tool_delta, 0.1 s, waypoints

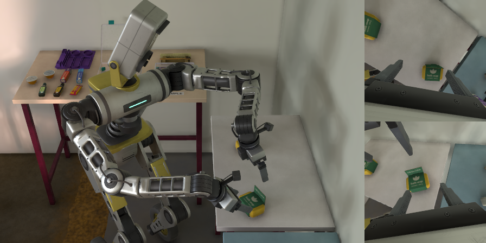R 170 1110 1026, 64 69 33, 45 0 -89, 75. L 233 1069 1145, 26 96 9, 34 0 -94, 110. Base. Camera 1992, -1 60 80, 100 2 0

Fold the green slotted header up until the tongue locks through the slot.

R493516478500493500535 L501497498500500501500
